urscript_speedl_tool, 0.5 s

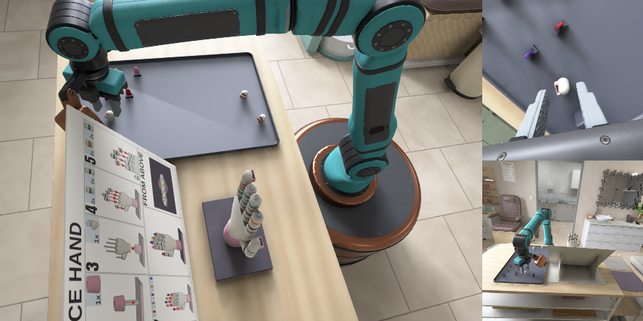R -235 645 462, 0 100 0, 97 0 -24, 37. Camera 692, 11 88 47, 99 -12 0

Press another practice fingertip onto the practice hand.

speedl(in_tool([0.000, -0.001, 0.030, 0.00, 0.00, 0.00]), a=5)
rq_move(170)
